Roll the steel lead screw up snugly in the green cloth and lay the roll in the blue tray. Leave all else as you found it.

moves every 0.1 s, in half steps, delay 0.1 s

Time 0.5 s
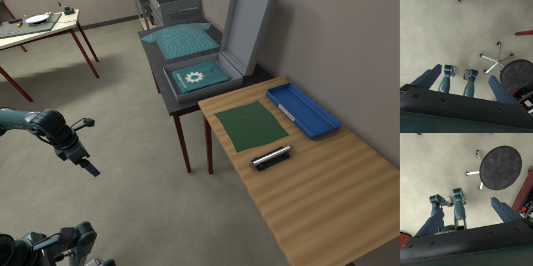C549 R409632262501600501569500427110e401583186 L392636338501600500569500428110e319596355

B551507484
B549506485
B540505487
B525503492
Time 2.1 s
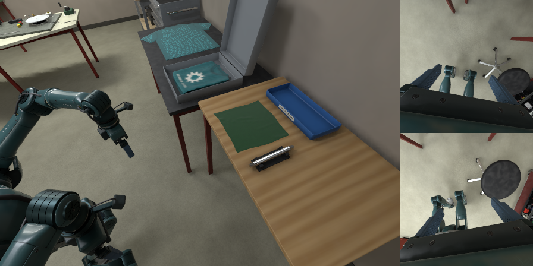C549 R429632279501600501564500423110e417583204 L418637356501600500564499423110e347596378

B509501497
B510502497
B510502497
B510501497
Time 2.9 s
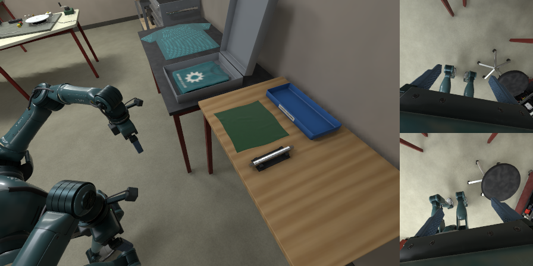C549 R436632283501600501562500422110e422583209 L426637361501600500563499422110e355596384

B509501497
B509501497
B509501497
B508501497
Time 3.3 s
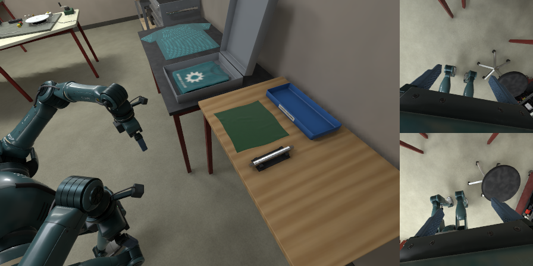C549 R439632285501600501562500421110e424583211 L430637363501600500562500422110e359596387

B508501497
B507501498
B506501498
B505501498
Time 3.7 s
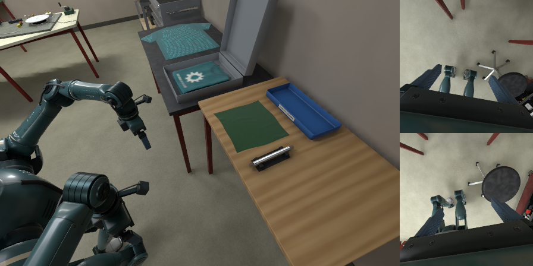C549 R441632287500600501561500421110e426583213 L433637365501600500561499421110e362596390

B504501499
B503500499
B502500499
hold
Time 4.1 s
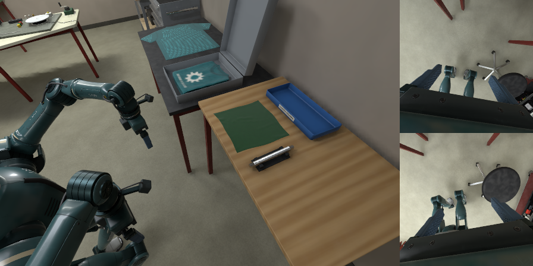C549 R442632288501600501561500420110e427583214 L434637366501600500561499421110e364596391

hold
B501500500
hold
hold
B501500500
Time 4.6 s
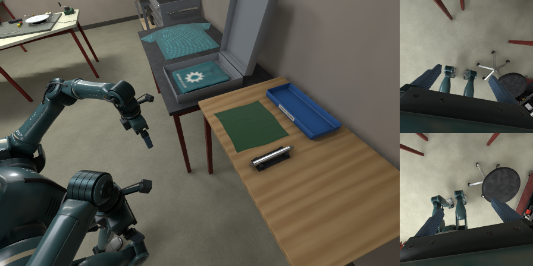C549 R442632288501600501561500420110e427583214 L434637366501600500561499421110e364596391

B502501499
B503501499
B503500499
B503500499
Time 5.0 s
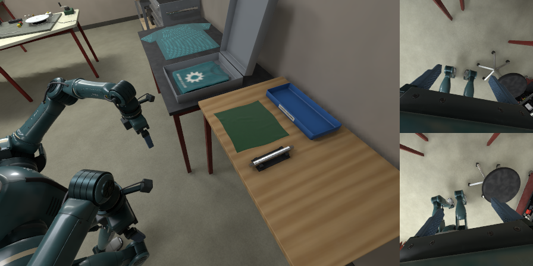C549 R443632288501600501560500420110e428583214 L435637366501600500561499421110e365596392

B503500499
B503501499
B503501499
B504501499
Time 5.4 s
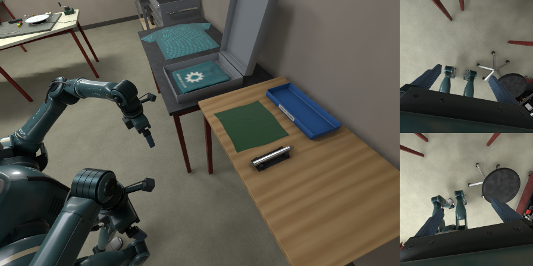C549 R444632289501600501560500420110e429583215 L436637367501600500561499420110e366596393

B504500499
B504500499
B504500499
B505501498
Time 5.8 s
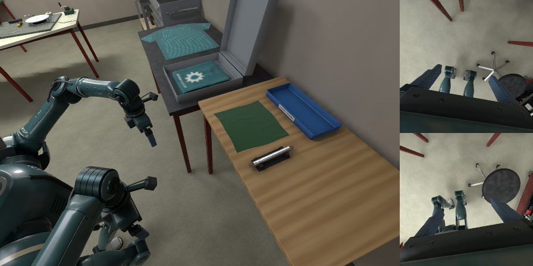C549 R445632290501600501560500420110e430583216 L438637368501600500560500420110e368596394

B505501498
B505501498
B505501499
B505501499
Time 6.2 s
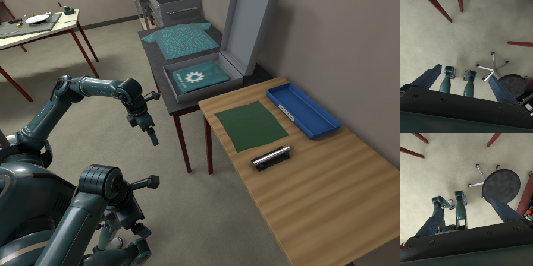C549 R446632291501600501560500420110e431583217 L439637369501600500560499420110e370596395

B505500498
B505500498
B500500500
hold
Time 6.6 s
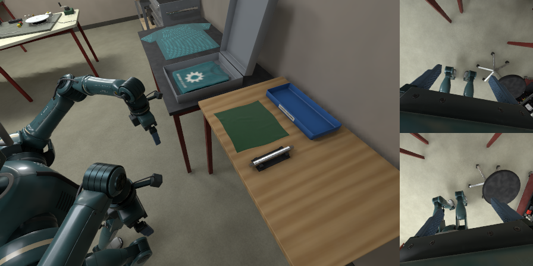C549 R448632292501600501559500419110e432583218 L441637370501600500560500420110e372596397

hold
hold
hold
hold
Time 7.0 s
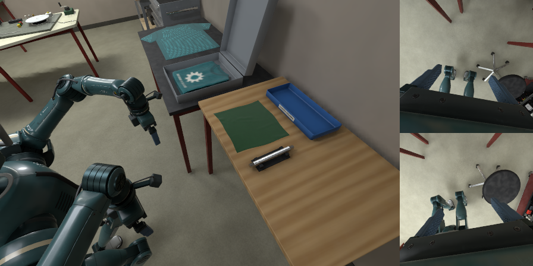C549 R448632292501600501559500419110e432583218 L441637370501600500560499420110e371596396

hold
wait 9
B499500500
B497500501
B495499502
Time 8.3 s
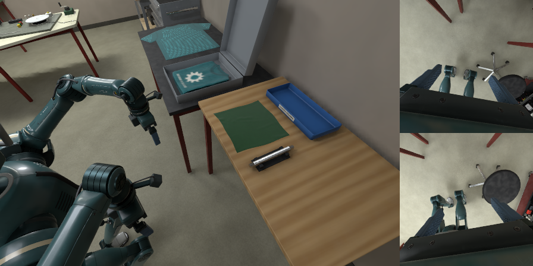C549 R447632292500600501559500419110e431583218 L441637370501600500560499420110e371596396

B495499502
R500500500500500500460 L500500500500500500496 B500500500
R500500500500500500460 L511504511500494500500
R502500502500500500460 L526510528500488500488
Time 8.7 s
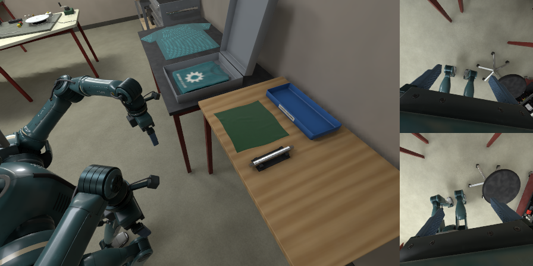C549 R446632291501600501559500420103e431583217 L440636369501600500560499420110e370596395

R500500500500500500460 L543514545500480500500
R500500500500500500462 L558516560500472500480
L558520562500472500500
L549516551500478500500
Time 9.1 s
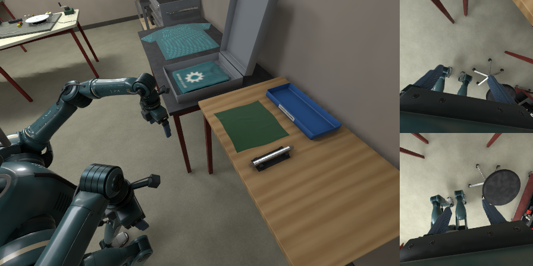C549 R447632291501600501559500420072e431583217 L449639379501600500571499430103e376600392

L543512545502480500500
L540510539502482500492
L530508528502488498500
L513504513502494498500e530524440
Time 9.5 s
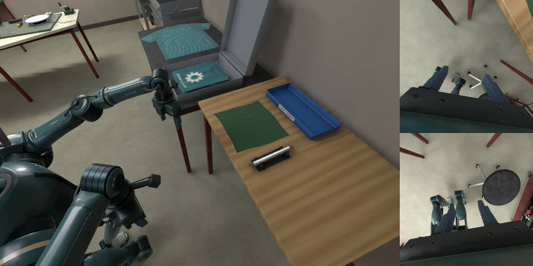C549 R447632291501600501559500420052e431583217 L459643390500600499582500443082e386607379

Le514510469
L502498500
hold
hold
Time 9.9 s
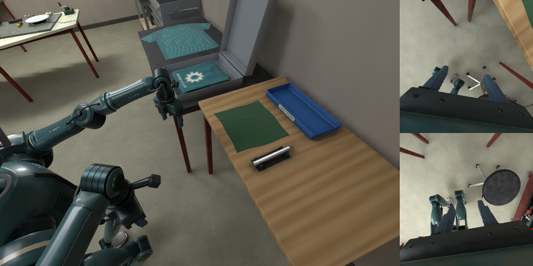C549 R447632291501600501559500420052e431583217 L460643391501600500583500444082e390610371

hold
B501501500
B506505498
R500500500 B514511496
B522518493
B529525491
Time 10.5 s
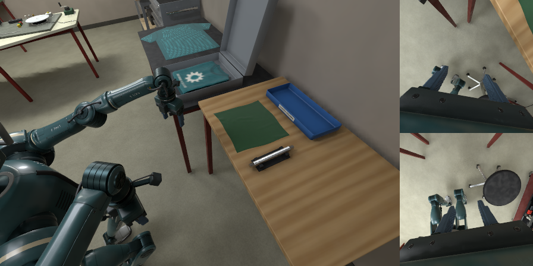C549 R448632294501600501559500419052e431583220 L461643393501600501583500444082e392610374

B535529489
B538531488
B537531488
B535529489
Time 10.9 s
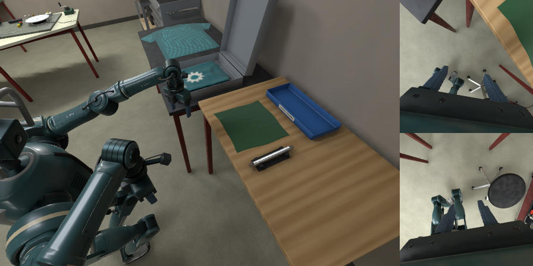C549 R452632309501600501556500417052e434583236 L469643408501600500581500441082e399610391

B530525491
B524520493
B516513495
B507506497
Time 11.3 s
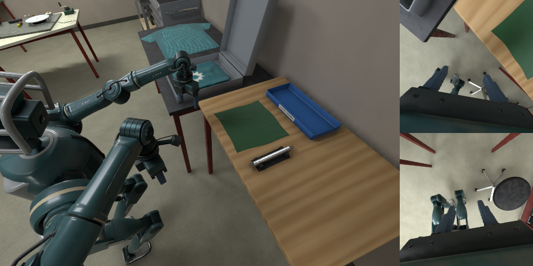C549 R457632322501600501554500416052e436583251 L476643421501600500579500439082e406610407

B504500498
B509498498
B519497496
B529496493
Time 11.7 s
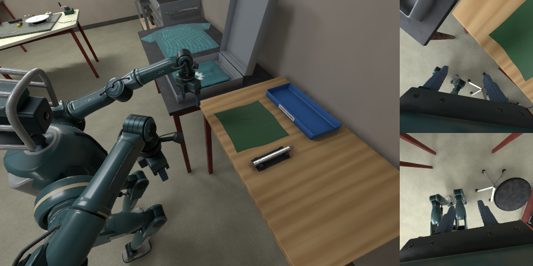C549 R459632325501600501553500415052e438583253 L479642423501600500579499438082e409610409

B537495491
B544494490
B550492488
B555491486
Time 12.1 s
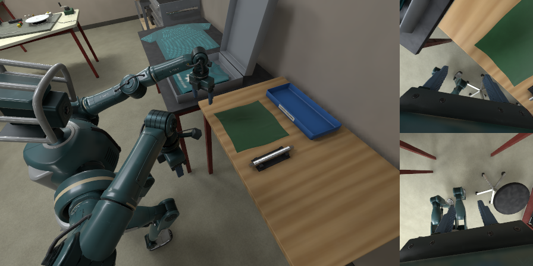C549 R473632329501600501551500414052e450583257 L496643427501600500577500436082e425610414

B560491485
B564490485
B566489484
B567489484
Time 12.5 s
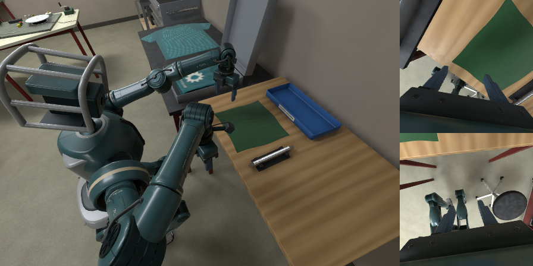C549 R497632334501600501547500412052e471583263 L524643431501600500574500433082e453610421

B567490484
B566490484
B564490484
B561490485
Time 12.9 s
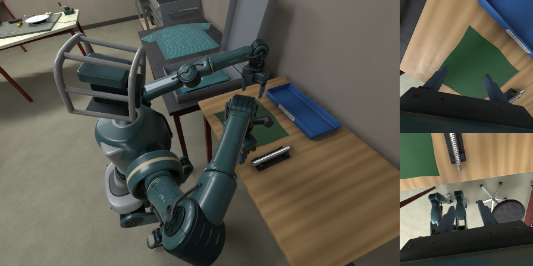C549 R525632339501600501543500410052e495583269 L557643434501600500571500429082e485610428

B557491486
B551492488
B545493489
B538494491
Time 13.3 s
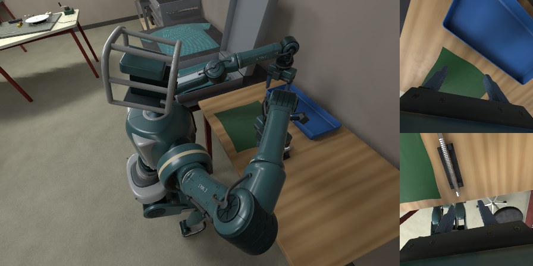C549 R548632341501600501539500408052e515583273 L585643435501600500568500426082e512610432

B531495493
B522496495
B514498496
hold
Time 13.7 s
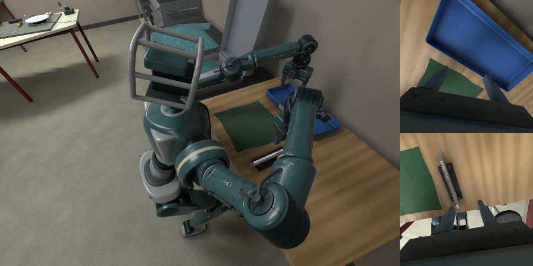C549 R562632342500600501537500407052e527583275 L600643435501600500566500425082e528610434

hold
hold
hold
hold
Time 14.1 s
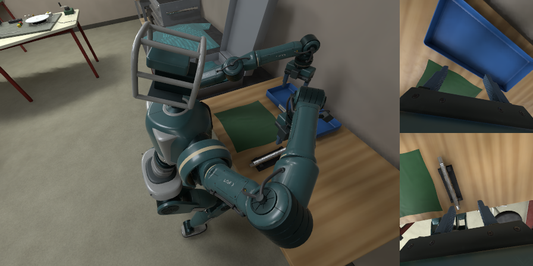C549 R562632342501600501536500407052e528583275 L601643435501600500566500425082e529610434

hold
hold
L494502504500496500460e491476548
L482504503500492500460e476458589
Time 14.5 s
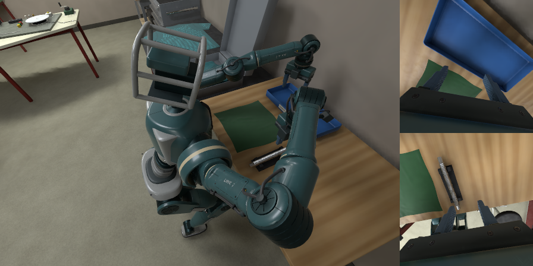C549 R563632342501600501536500407052e528583275 L601643435501600500566500425082e529610434

L474506504500492500460e475462583
L472506502500490500460e476474563
L458510505498482500466e465470572
L439514508498476500500
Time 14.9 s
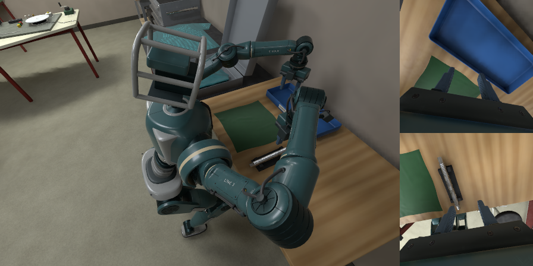C549 R563632342501600501536500407052e528583275 L596644435501600501572500430050e524602451

L427516512500472500500
L419518511500470502500
L415520511498466502500
L413520513498466502500
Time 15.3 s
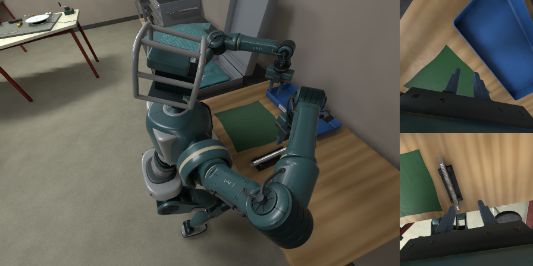C549 R563632342501600501536500407052e528583275 L579648438501600501585499448030e513595468

L413520513500466502500
L415520513500466502500e441480544
L415520513500466502500
L413520513500466502500
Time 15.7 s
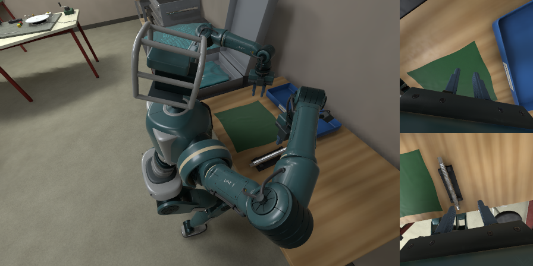C549 R563632342501600501536500407052e528583275 L561653441501600500596499472030e499591481

L415520513500466502500
L415520511500466502500
L415518511500466502500e438494530
L415518513500466500500e436496526
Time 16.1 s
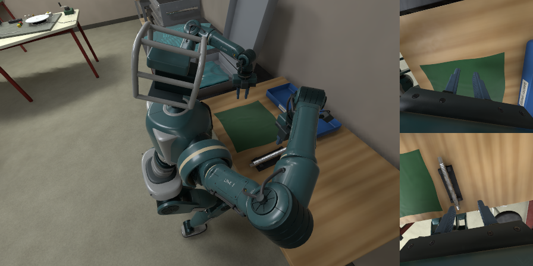C549 R563632342501600501536500407052e528583275 L542657443501600500600499498030e486590489

L417520513500466500500e436502526
L417520511500466502500
L425516509500470502500
L443512509500478502500e458528525
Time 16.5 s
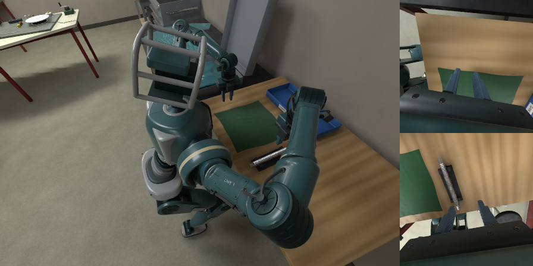C549 R563632342501600501536500407052e528583275 L523662446501600500597499524030e471590495

L466508506500486502500e477528521
L486504503e493514510
hold
hold
